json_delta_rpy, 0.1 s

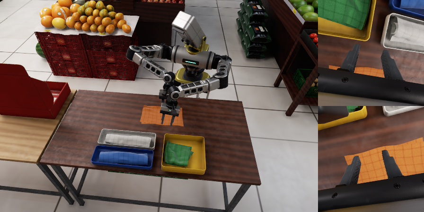R 465 -51 151, 37 9 -92, 24 -97 0, 45. L 579 -17 152, 30 -8 -95, 19 -97 14, 45. Base. Camera 1373 216 1159, -65 -23 -72, -34 94 0

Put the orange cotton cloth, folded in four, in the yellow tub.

{"right": {"position": {"x": -11.5, "y": -6.3, "z": -6.9}, "rotation": {"roll": -0.5, "pitch": 0.8, "yaw": 0.1}}, "left": {"position": {"x": -9.8, "y": -6.1, "z": -6.6}, "rotation": {"roll": 0.4, "pitch": 0.9, "yaw": 0.3}}}
